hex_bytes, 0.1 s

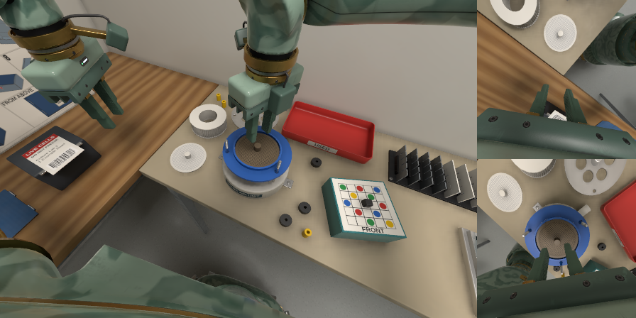R 41 257 243, 0 100 0, 79 1 61, 30. L -254 242 270, 1 100 0, -3 0 -100, 30. Base. Head 17 56. Camera 406, 0 83 56, 100 0 0

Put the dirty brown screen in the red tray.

7FC80D8948017FF7F2B9F800800800800800800B9C800800800800800
